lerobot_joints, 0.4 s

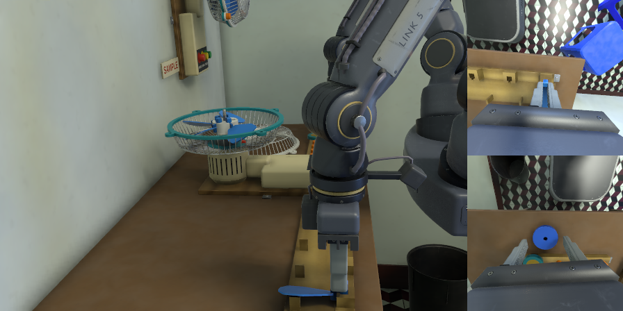R joints 37 21 27 132 -54 37 28, 319 -274 38, 0 0 -100, -10 99 0, 73. L joints 33 19 -11 112 -19 37 -29, 317 458 48, 0 0 -100, 0 100 0, 9. Torso joints 468. Base. Camera 311 1009 407, 23 -92 -31, -97 -21 -8
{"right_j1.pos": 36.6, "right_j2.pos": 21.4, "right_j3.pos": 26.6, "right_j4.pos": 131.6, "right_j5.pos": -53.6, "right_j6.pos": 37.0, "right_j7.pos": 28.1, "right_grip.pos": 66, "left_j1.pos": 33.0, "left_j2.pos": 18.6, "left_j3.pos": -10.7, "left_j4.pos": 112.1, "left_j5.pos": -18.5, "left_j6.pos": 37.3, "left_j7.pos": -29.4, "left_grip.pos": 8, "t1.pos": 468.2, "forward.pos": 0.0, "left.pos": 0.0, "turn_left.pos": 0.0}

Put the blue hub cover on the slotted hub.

{"right_j1.pos": 36.6, "right_j2.pos": 21.4, "right_j3.pos": 26.6, "right_j4.pos": 131.7, "right_j5.pos": -53.6, "right_j6.pos": 37.0, "right_j7.pos": 28.1, "right_grip.pos": 66, "left_j1.pos": 32.1, "left_j2.pos": 15.2, "left_j3.pos": -10.4, "left_j4.pos": 111.5, "left_j5.pos": -18.3, "left_j6.pos": 41.4, "left_j7.pos": -29.5, "left_grip.pos": 6, "t1.pos": 468.1, "forward.pos": 0.0, "left.pos": 0.2, "turn_left.pos": 0.0}
